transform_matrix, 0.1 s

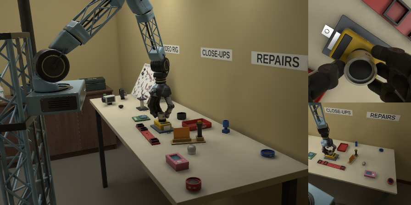R 575 309 91, -1 0 -100, -67 74 0, 44, tips 0 -33 175, 30 26 176, 0 34 178, -30 25 176. Base. Camera 308 -1365 564, 13 96 -23, 99 -15 -6
matrix: -0.739 -0.674 -0.006 0.575 -0.674 0.739 -0.002 0.309 0.006 0.003 -1.000 0.091; gripper: 0.044; thumb: 0.000 -0.033 0.175; index: 0.030 0.026 0.176; middle: 0.000 0.034 0.178; ring: -0.030 0.025 0.176
base: 0.000 0.000 0.000

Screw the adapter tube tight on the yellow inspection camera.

matrix: -0.962 -0.272 -0.008 0.574 -0.272 0.962 -0.003 0.310 0.008 0.000 -1.000 0.091; gripper: 0.029; thumb: 0.000 -0.017 0.172; index: 0.030 0.022 0.176; middle: 0.000 0.022 0.176; ring: -0.030 0.021 0.176
